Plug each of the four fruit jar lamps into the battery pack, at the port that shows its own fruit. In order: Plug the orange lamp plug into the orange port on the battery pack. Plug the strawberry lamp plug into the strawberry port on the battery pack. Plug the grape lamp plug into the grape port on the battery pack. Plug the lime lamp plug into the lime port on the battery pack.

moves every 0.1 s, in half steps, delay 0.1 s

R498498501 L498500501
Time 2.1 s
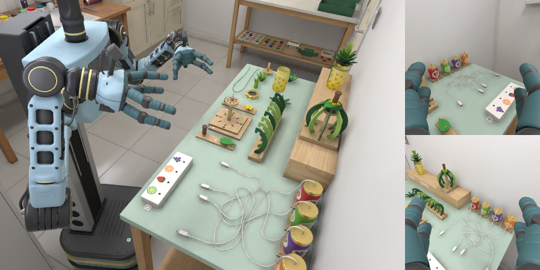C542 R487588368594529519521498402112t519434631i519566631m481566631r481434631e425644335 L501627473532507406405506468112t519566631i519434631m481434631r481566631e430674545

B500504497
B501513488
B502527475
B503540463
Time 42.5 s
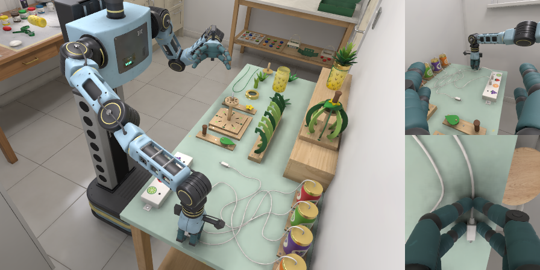C542 R507698352501600499465500406000t518494632i519508632m481512631r481484631e450631403 L518627491493507400400506507112t519566631i519434631m481434631r481566631e481674584

Rt500506499i500493499
Rt500510495i500485493m500488495r500512496
Rt500526483i500464474m500465478r500535479
Rt500537469i500451449m500453456r500548458
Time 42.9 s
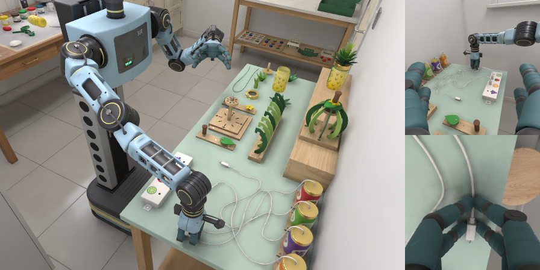C542 R507698351501600499465500406000t518496632i519507632m481510631r481486631e450631403 L518627491493507400400506507112t519566631i519434631m481434631r481566631e481674584

Rt500538465i500450441m500452448r500550450
hold
Rt500521484i500462468
Rt500490500i500495494
Rt500487500i500509499
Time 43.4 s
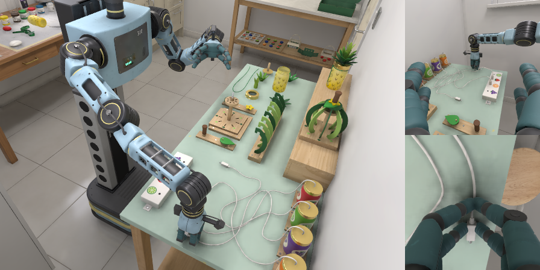C542 R507698351501600499465500406000t518497630i519506632m481509630r481488630e450631403 L518627491493507400400506507112t519566631i519434631m481434631r481566631e481674584

Rt500490501
hold
hold
hold
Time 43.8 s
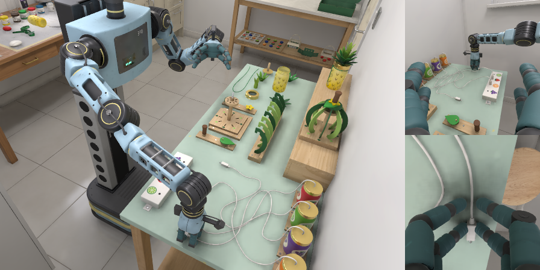C542 R507698351501600499465500406012t518485631i519513631m481509630r481488630e450631403 L518627491493507400400506507112t519566631i519434631m481434631r481566631e481674584

hold
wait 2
R497480503499500490500
R496456504496498482500
R492430506493496470500
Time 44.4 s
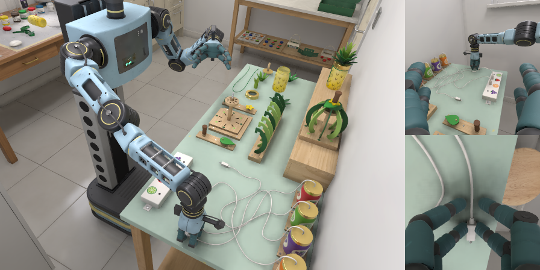C542 R507697351503600499465500406014t518485631i519515631m481509630r481487630e444634399 L519627491493507400400506507112t519566631i519434631m481434631r481566631e481674584

R486408509491492463500e381536450
R486394514491492458500
R487386521489490455500
R487388533490490453500
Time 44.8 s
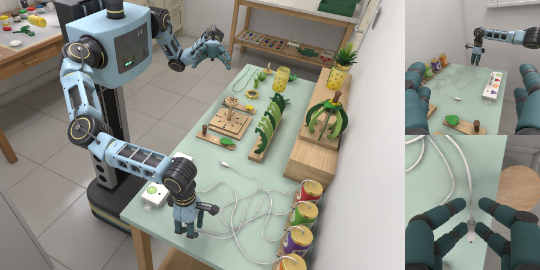C542 R506685352520598495468502405015t518484631i519515631m481509630r481487630e429639393 L518627490493507400400506507112t519566631i519434631m481434631r481566631e481674584

R486396548490490453500
R483406565491492452500
R483422582491492452500
R481438596490490453500
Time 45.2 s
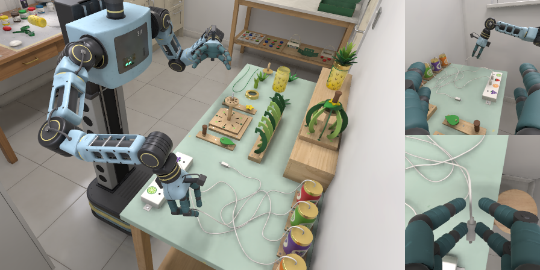C542 R505668358545589490473503404015t518484631i519515631m481509630r481488630e411639389 L518627490493507400400506507112t519566631i519434631m481434631r481566631e481674584

R482454606490490453500e381466503
R481466610490490453500e387446506
R484478613491488455500e402444510
R485486617491486455500e418486523
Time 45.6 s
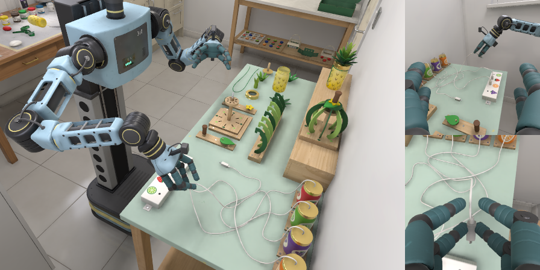C542 R502659375569571486478503402015t518484631i519515631m481509630r481488630e387631390 L518627490493507400400506507112t519566631i519434631m481434631r481566631e481674584

R486492619491486455500e432550543
R484496616493488453500e439598564
R482500606491490452500e444614579
R485506600489492452500e451612592
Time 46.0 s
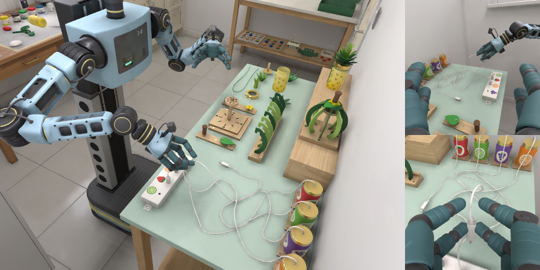C542 R501658392584554489485503401015t518484631i519515631m481509630r481488630e379637395 L518627491493507400400506507112t519566631i519434631m481434631r481566631e481674584

R493512595489492452500e461612605
R498522593488492452500e469614625
R488536598490490453500e465602649
R478550599490490453500e457574652
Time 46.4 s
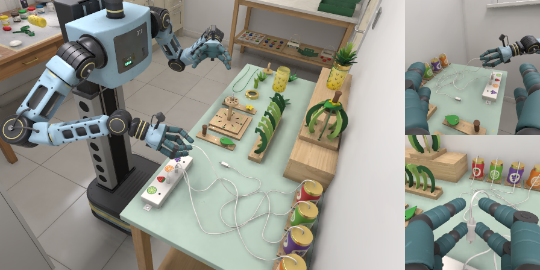C542 R500660409596526491491499400015t518484631i519515631m481509630r481488630e371660417 L518627490493507400400506507112t519566631i519434631m481434631r481566631e481674584

R472570582491492455500e457536618
R473582558491494458500e469506560
R482586533493496470500e487496513
R487574513
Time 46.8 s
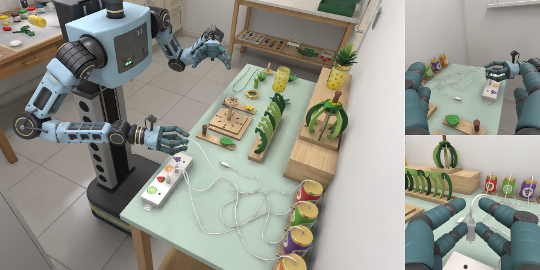C542 R496670422600501495495496400015t518484631i519515631m481509630r481488630e365665432 L518627491493507400400506507112t519566631i519434631m481434631r481566631e481674584

R494548503
R496524501
hold
R499500501
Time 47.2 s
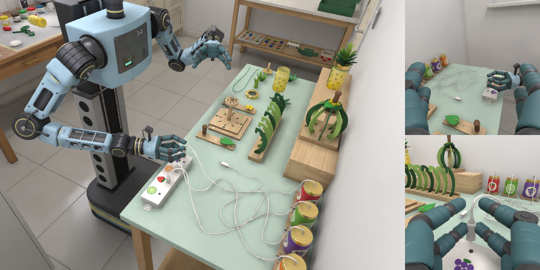C542 R495678423600497495495495400015t518484631i519515631m481509630r481488630e365665431 L518627490493507400400506507112t519566631i519434631m481434631r481566631e481674584

hold
hold
hold
R499506499500506500500
R499514499499512499500
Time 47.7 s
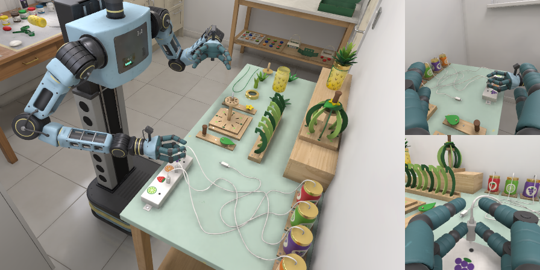C542 R495678423600497495495495400015t518484631i519515631m481509630r481488630e365665430 L518627491493507400400506507112t519566631i519434631m481434631r481566631e481674584

R499520499
R499520501
R499518501e504504501
R499520501500502500500e503500494
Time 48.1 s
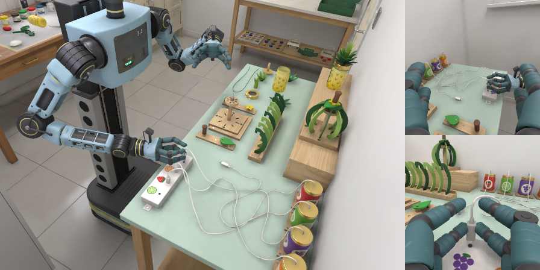C542 R495682423599496490490494401015t518484631i519515631m481509630r481488630e366667435 L518627491493507400400506507112t519566631i519434631m481434631r481566631e481674584

R497522500e504500490
R499524501e504498487
R499528501500500503500e506500486
R500530500e507500484
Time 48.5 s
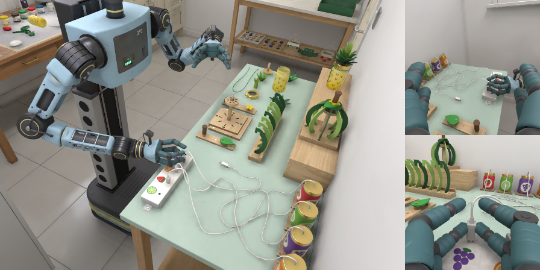C542 R495684423599495489489494401015t518484631i519515631m481509630r481488630e367667434 L518627491493507400400506507112t519566631i519434631m481434631r481566631e481674584

R501530499e506500486
R501520499e504500490
R500508500
R499496499
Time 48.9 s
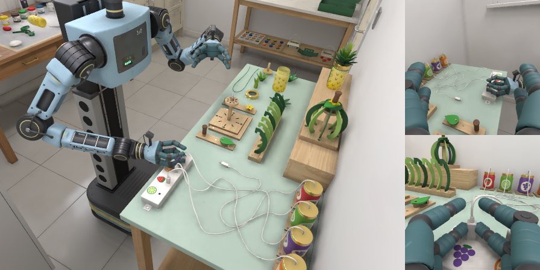C542 R495685423599495489489494401015t518484631i519515631m481509630r481488630e368667432 L518627491493507400400506507112t519566631i519434631m481434631r481566631e481674584

R499494499
hold
hold
R497496500
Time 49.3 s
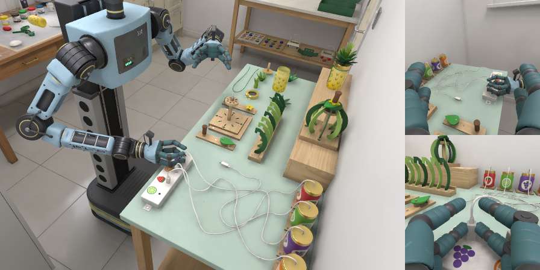C542 R495685423599497489489494401015t518484631i519515631m481509630r481488630e367667433 L518627491493507400400506507112t519566631i519434631m481434631r481566631e481674584

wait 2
Rm500469479r500532480
R497498500m500501500r500501500
Rt500498500i500502500m500502500r500498500
R496498501t500495500i500505500m500504500r500496500
R483488503503500503500t500496500i500504500m500503500
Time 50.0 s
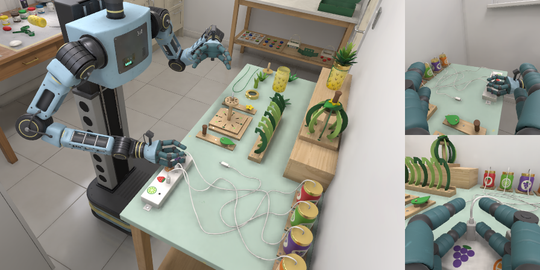C542 R495684422599497489489494401018t518482631i519517631m481512631r481484631e367666433 L518627491493507400400506507112t519566631i519434631m481434631r481566631e481674584

R467476504504500507500
R463454503510500516500m500506500r500498500
R466444503513500524500i500501500r500498500
R477452503511500520500m500505500r500498500
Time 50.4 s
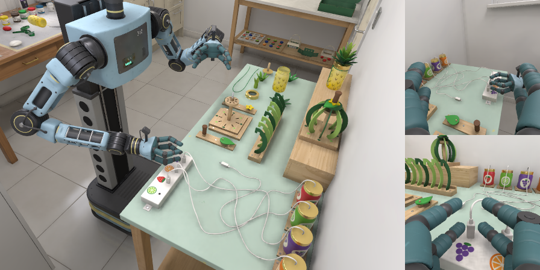C542 R491680423599503489489497401023t518480631i519519631m481516631r481482631e362664435 L518627490493507400400506507112t519566631i519434631m481434631r481566631e481674584

hold
Rr500499500
hold
hold
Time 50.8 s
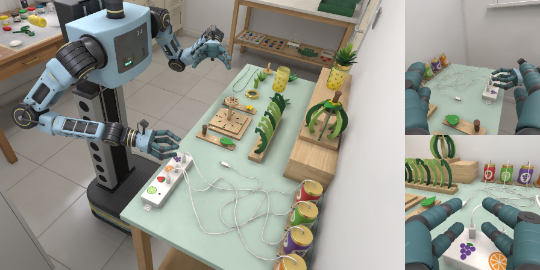C542 R489676423599510490490500401024t518480631i519520631m481520631r481480631e359664443 L518627491493507400400506507112t519566631i519434631m481434631r481566631e481674584

hold
R525478483503502511500t500496500i500504500m500504500r500496500
R551458466506504523500
R576438454510508532500
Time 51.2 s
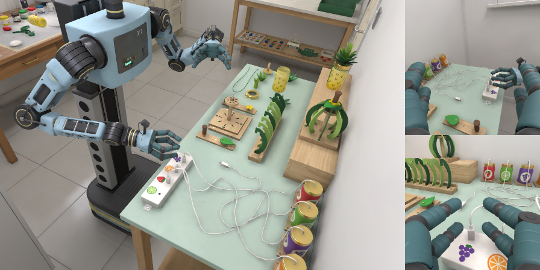C542 R491675422599513489489500401028t518478631i519522631m481521631r481479631e360665444 L518627491493507400400506507112t519566631i519434631m481434631r481566631e481674584

R586432459511510537500r500498500
R583436481513512541500m500501500
R572444507514510542500e672540457
R550454527513510541500e606496362
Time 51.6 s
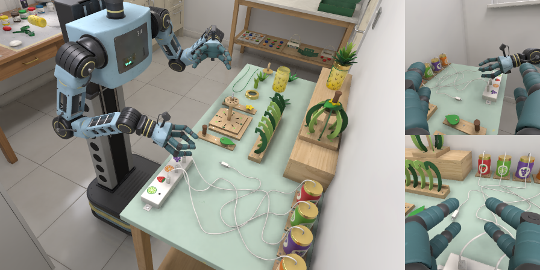C542 R505665416593533487484504401032t518476631i519524631m481524631r481476631e386680451 L519627491494507400400506507112t519566631i519434631m481434631r481566631e481674584

R526472531511510537500e557462314
R510486527510510535500e547454333
R513498521511510537500e577462394
R528500523513510541500e611466433
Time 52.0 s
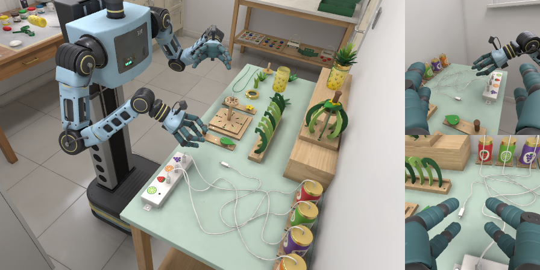C542 R510661421584553484478507403032t518476631i519524631m481524631r481476631e401678428 L518627491493507400400506507112t519566631i519434631m481434631r481566631e481674584

R551500520513510544500e634456444
R569502512513510547500e643438447
R581506507514508545500e640424453
R585508502514508545500e631416464
